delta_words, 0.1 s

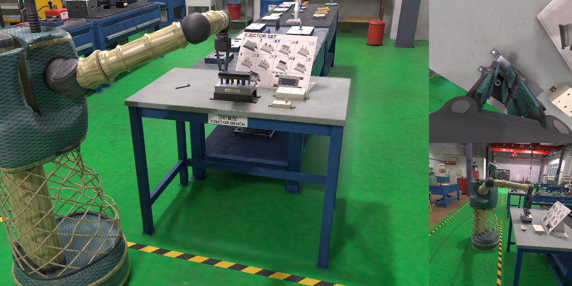R 27 549 2089, -1 100 6, 100 0 7, 18. Base. Camera 706, -1 42 91, 100 3 0

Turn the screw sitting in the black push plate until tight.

R left 6 near 2 ccw 25 B500500500
